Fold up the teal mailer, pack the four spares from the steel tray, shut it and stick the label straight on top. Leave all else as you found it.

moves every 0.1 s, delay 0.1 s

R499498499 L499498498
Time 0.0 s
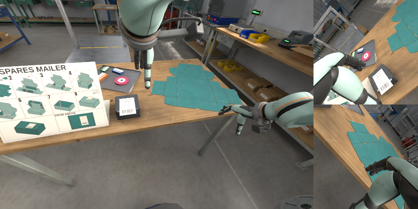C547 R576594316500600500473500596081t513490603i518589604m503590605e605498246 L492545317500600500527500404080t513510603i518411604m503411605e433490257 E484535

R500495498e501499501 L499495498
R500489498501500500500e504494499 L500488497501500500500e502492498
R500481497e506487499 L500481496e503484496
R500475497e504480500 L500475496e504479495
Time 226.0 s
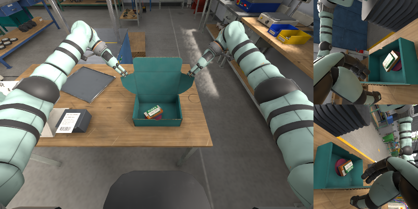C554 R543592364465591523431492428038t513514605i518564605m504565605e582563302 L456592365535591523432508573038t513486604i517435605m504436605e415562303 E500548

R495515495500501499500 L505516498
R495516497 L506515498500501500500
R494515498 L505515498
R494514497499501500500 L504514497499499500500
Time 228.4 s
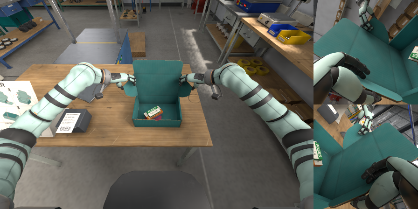C554 R534603353482592534415468542038t513514604i518564605m503565605e607587275 L465603354520592533414532461038t513486605i517435605m503435605e391588278 E500548

R492498497498519501500e491511500 L507498497499481499500
R493498498498518501500t502503500 L507498497499482499500
R496499498499511500500 L504498498499489499500
R498499498 L501499499500496500500t502497500m501500501
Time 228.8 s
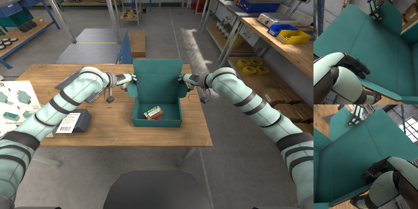C554 R531603352489593535430468564037t513515604i518564605m503565605e604591275 L467603353512593535428532439038t513486604i517435605m503435605e393592277 E500548

hold
hold
R496499498501501496500t500504500i500498500m500497500 L504499498500500503500t501496500i500503500m500503500
R492499498501502493500t499505500i500495500m500495500 L508499498501499507500t500495500i500505500m500506500
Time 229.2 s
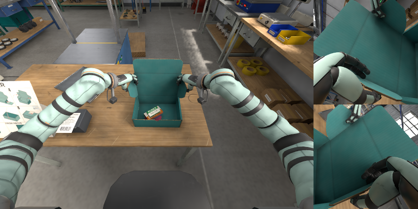C554 R531603352491593535431468565036t513515604i518564605m503565605e603591276 L468604353511593536428532438037t513485604i517435606m504435606e394592278 E500548

R491498498501503493500t499500500m500495500 L510498498501499508500t499495500i500505500
R491498497501502492500i500495500m500495500 L510498498501499508500t500501500i500506500m500506500
R492498498500500493500t501499500i500495500m500495500 L508498499501501507500i500506500m500506500
R494497498499498494500t502500500i500495500m500495500 L506497499500503506500i500506500m500506500
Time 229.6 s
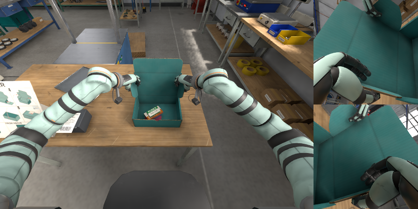C554 R527603352503593537429476566031t511515605i518558605m503558605e599591280 L471604353499593537426524438031t512485605i517442606m504442606e398590282 E500548

R496497498499496494500i500495500m500495500 L504497498499505506500i500506500m500506500
R496497499499494495500i500495500m500495500 L503497498499506505500i500506500m500506500
R496497499499494495500i500495500m500495500 L503496499499506505500i500506500m500506500
R497497499498494495500i500495500m500494500 L503497499498506505500i500506500m500506500
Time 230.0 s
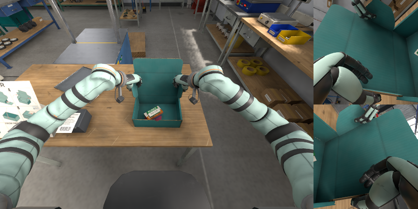C554 R526603351508593536423483561026t511513605i518552605m503552605e598587283 L473603353494593536419517443025t512487605i517449606m504449606e399587285 E500548

R497497499498494495500i500495500m500494500 L504497499498506505500i500506500m500506500
R497496499499494495500i500495500m500494500 L504497499499506505500i500506500m500506500
R497496500499494495500i500495500m500494500 L503497499499506505500t501491499i500504498m500501498
R496497499498494495500t501504500i500496500m500499500 L503497499499506505500t501485497i500506496m500502497
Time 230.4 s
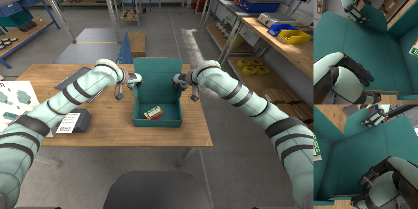C554 R525602352512593534417491554020t512513605i518546606m503545606e597584286 L474603353490593535413509451018t512487605i517456606m504457606e400583288 E500548

R496497499498494495500t501509499i500498499m501499499 L503496499499506505500t502481496i499508495m500502497
R497497499499494495500t502515498i500495497m501498498 L503497499499505505500m500502499
Rt502519496i499493496m500496497 L502498499499503503500t501487497i500504498m500504499
R499498499499499499500m500497498 Li500505499m500504500
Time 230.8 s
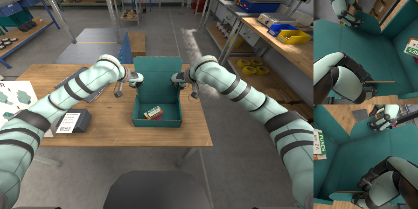C554 R523602352516593534412498547008t513521604i518541604m504542604e596581288 L475602353486593535409502458001t513474603i517463602m504458603e401581291 E500548

Rt501514496i499493498m500495499 Lt501495499i500503500m500503500
Rt501508498i500496499 Lt501494499i499504499m500503500
Rt501508498i500495499 Lt501492498i499505498m500504499
Rt501511497i500494498m500495498 Lt502491498i500505498
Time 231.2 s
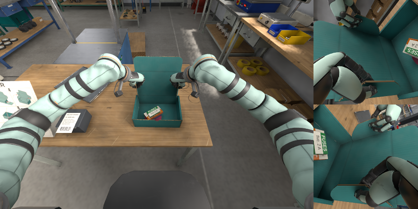C554 R523602352516593533411499546000t513526603i517537603m503540604e596581289 L475602353486593534409502459000t512475603i516464603m503460604e401581291 E500548

Rt501512496 Lt502490498
R500500498502500500500t501514496m501494498 L500499498501500500500
R500503491507500500500i499495497 L500503492507500500500
R501507484513499500500t501515495i499494497 L500507485513501500500
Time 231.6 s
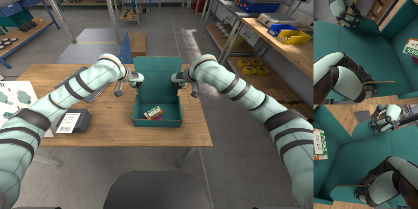C554 R523602351516592535411498546000t513526604i517536603m503539605e597583287 L475602353486592536409502459000t512475604i518465603m503461604e400582289 E500548

R501509482516499499500 L499509481516501500500t502488497i499504498m501504499
R500510482517499499500t502515495 L499510481517501500500t502486496i499505498
R500511483517499499500 L500512483517501500500t503485495i498506497m501505498
R501512484516499499500 L500513484516502500500m500505497
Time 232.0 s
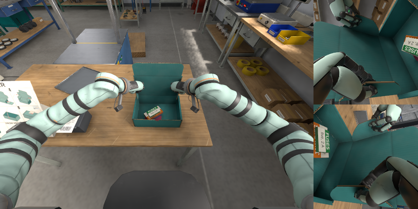C553 R523606345516581557411488543000t512526604i516536603m504539605e600593277 L475606346487581558408512462000t512475604i519466603m504461605e396593279 E500548

R502513486515497498500 L499513485515503501500t503485495
R502513487515495497500 L498513487515505503500
R504513489513492495500 L496513489513508505500
R505512490511490493500 L495512490511510507500
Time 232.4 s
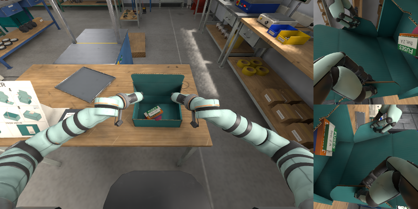C553 R524611340515566574408482534000t512526604i516536603m504538605e604599267 L474611341489565575406517472000t512475604i518466603m503462604e392599269 E500548

R506512491511490492500 L494512491511511508500
R506513492511489492500 L494513492511511508500
R506512492510489491500m500494497 L494512492511511507500
R506511493509490492500 L494511493510510507500
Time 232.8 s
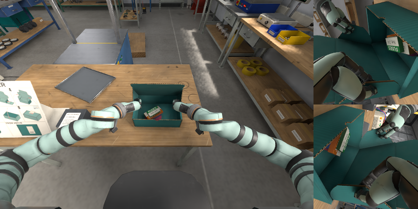C553 R526616336509551586402490516000t513526604i516536603m504538605e610597261 L472616338496551586401509490000t512475604i518466603m503462604e386597263 E500548

R504507496506494495500 L496507495506506505500
L497503498t504486496i498508496
hold
R501500500500500500500 L497500499500500500500
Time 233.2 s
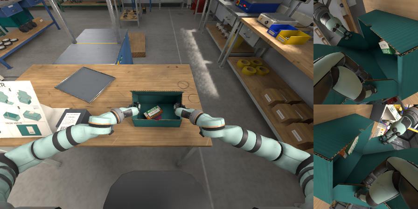C553 R527618335505544590400495508000t513527603i516537603m504538605e611596259 L471618336500544590400505498000t513473604i517464603m503461605e384596261 E500548

hold
L498500500t503488496m501506496
Rt502510497m500495497
Rt501503499i500498499m500498499
Rt500499500i500501500m500501500
Rt500499500i500501500m500501500
Rt500498500i500502500m500502500
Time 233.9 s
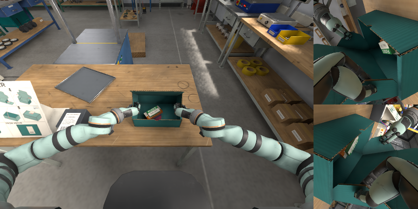C553 R527618335505544590400495508001t512525604i515538604m504540606e611596259 L471618336500544590400505498000t513473604i516463604m503461604e384596261 E500548

Rt500498500i500502500m500502500
Rt500494500i499508500m500508500
Rt500490501i500519501m500518500
Rt500485501i501524501m500519500
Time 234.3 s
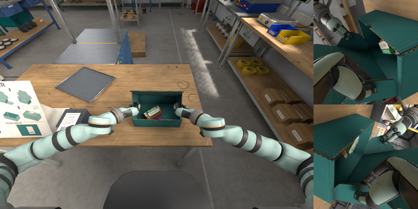C553 R527618335505544590400495508011t512521604i515544604m504546606e611596259 L471618336500544590400505498000t513473604i516463603m503461604e384596261 E500548

Rt500483501i501522501m500517500
Rt500482500i501520500m499515500
Rt500487500i501514501m499516500
Rt500494499i502509500
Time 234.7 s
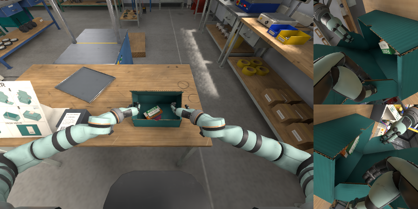C553 R527618335505544590400495508056t512501605i516572605m504569606e612596259 L471618336500544590400505498000t513474604i516464603m503461604e384596261 E500548

Rt501500500
Rt500502500
Rt500503500
R499498498t500502500
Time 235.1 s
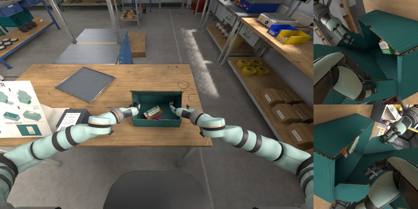C553 R527618335505544590400495508065t513500605i518578605m503577606e612596259 L471618336500544590400505498000t513474604i516464603m503461604e384596261 E500548

R499494491
R499491485
R499490482
R501489482499500501500
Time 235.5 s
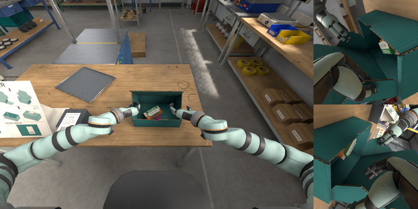C553 R527616329505544589400495508064t513501605i518578605m503577606e613596257 L471618336500544590400505498000t513474604i516464603m503461604e384596261 E500548

R515480487494502503500
R529469493489504505500
R531462500487505506500
R527457507486506507500
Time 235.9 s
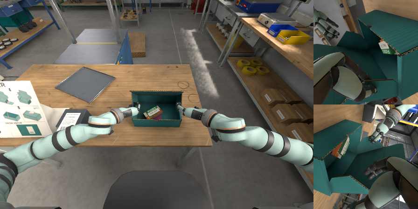C553 R537604326506557582402490514064t513501605i518578605m503577606e622580256 L470618336500544590400505498000t513474604i516464603m503462604e384596261 E500548

R518452511485506507500
R507450511486505507500
R489455508486505507500
R474463505485506507500
